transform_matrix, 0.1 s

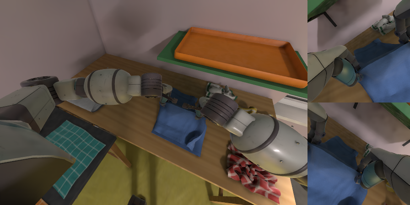R 588 -39 106, -1 0 -100, 100 1 -1, 0, tips 23 50 152, 31 71 154, 6 70 154. L 593 158 104, -1 0 -100, -100 -1 1, 2, tips 23 -50 151, 29 -73 154, 6 -73 154. Base. Head 26 52. Camera 195 33 631, 56 27 -78, 43 -90 0
right matrix: -0.006 1.000 -0.010 0.588 1.000 0.006 0.001 -0.039 0.001 -0.010 -1.000 0.106; gripper: 0.000; thumb: 0.023 0.050 0.152; index: 0.031 0.071 0.154; middle: 0.006 0.070 0.154
left matrix: 0.009 -1.000 -0.012 0.593 -1.000 -0.009 -0.003 0.158 0.003 0.012 -1.000 0.104; gripper: 0.002; thumb: 0.023 -0.050 0.151; index: 0.029 -0.073 0.154; middle: 0.006 -0.073 0.154
base: 0.000 0.000 0.000
head: 0.449 0.901

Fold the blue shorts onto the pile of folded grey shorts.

right matrix: -0.006 1.000 -0.010 0.587 1.000 0.006 0.000 -0.039 0.000 -0.010 -1.000 0.119; thumb: 0.025 0.075 0.141; index: 0.029 0.052 0.146; middle: 0.007 0.062 0.150
left matrix: 0.009 -1.000 -0.012 0.592 -1.000 -0.009 -0.003 0.158 0.003 0.012 -1.000 0.118; gripper: 0.000; thumb: 0.025 -0.074 0.141; index: 0.029 -0.054 0.147; middle: 0.007 -0.064 0.150
